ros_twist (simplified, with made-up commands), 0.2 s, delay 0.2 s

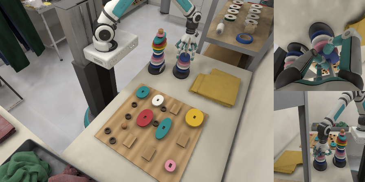R 461 371 126, 6 -19 -98, 35 -91 21, 112, tips 0 28 100, 26 -8 108, 48 66 147, -49 66 147, -26 -8 108. Base. Camera 719 -626 842, -37 54 -76, 83 56 0

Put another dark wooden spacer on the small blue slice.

twist: {linear: {x: -0.011, y: 0.026, z: 0.088}, angular: {x: 0.00, y: 0.00, z: 0.00}}
gripper: {position: 0.112}
thumb: {thumb_x: 0.000, thumb_y: 0.000, thumb_z: 0.000}
index: {index_x: 0.000, index_y: 0.000, index_z: 0.000}
middle: {middle_x: 0.000, middle_y: 0.000, middle_z: 0.000}
ring: {ring_x: 0.000, ring_y: 0.000, ring_z: 0.000}
little: {little_x: 0.000, little_y: 0.000, little_z: 0.000}
cmd_vel: {linear: {x: 0.000, y: 0.000}, angular: {z: 0.00}}
